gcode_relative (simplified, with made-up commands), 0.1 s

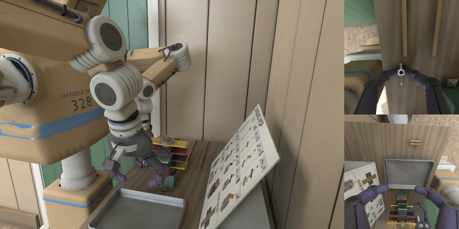R 340 -227 171, 0 26 -97, -100 1 0, 52, tips 0 -34 133, 0 34 133. L 210 119 16, 0 0 -100, 100 -1 0, 13, tips 0 14 146, 0 -16 146. Base. Camera 522 -631 465, -24 93 -29, 97 25 0

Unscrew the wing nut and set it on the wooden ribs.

T1 G91 G1 X0.0 Y0.0 Z0.0 A0.0 B0.0 C0.0 S51.8
T2 G91 G1 X0.0 Y0.0 Z0.0 A0.0 B0.0 C0.0 S13.7
T2 M100 (thumb) 0.0 2.0 1.0
T2 M100 (index) 0.0 -3.2 1.0
